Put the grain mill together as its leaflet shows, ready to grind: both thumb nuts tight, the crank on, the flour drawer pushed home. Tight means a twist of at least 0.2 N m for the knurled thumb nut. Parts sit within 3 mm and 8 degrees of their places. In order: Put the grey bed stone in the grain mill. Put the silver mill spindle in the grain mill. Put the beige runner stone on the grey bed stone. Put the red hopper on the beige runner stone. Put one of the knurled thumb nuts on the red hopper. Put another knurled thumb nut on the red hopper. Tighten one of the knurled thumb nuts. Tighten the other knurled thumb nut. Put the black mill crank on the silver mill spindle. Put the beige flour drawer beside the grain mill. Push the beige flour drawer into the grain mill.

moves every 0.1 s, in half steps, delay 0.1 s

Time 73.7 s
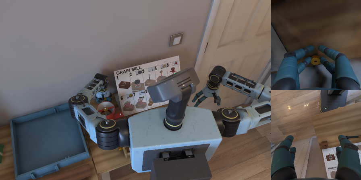C551 R598766448500600500401500488112t519434631i519566631m481566631r481434631e655707397 L451815486500600505401500489001t519510628i519492627m481481631r481517631e434731414

Lt500510505i500487506m500502501r500501501
Lt500510505
hold
Lm500504499
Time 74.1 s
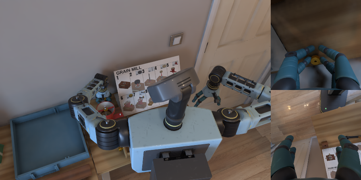C551 R598766448500600500401500488112t519434631i519566631m481566631r481434631e655707397 L451815486499600505401500489012t519515630i519487630m481480632r481518632e433731414

L499498497t500503501
Lm500505499r500498499
Lm500505499
Lt499502500
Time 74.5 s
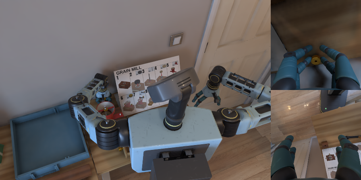C551 R598766448500600500401500488112t519434631i519566631m481566631r481434631e655707397 L451814486499600505401500489017t519517631i519483631m481481632r481519632e433731414

L499488497m500505498r500497498
L499474497r500496498
L497452493t500499500m500505498r500495498
L496434488
